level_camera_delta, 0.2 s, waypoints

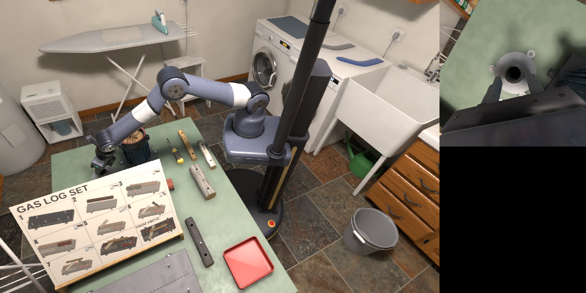R -492 863 639, -41 91 10, 24 0 97, 50. Base. Camera 1724, 3 74 68, 100 -5 0

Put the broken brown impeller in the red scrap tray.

R553410493500501499500 B500500500
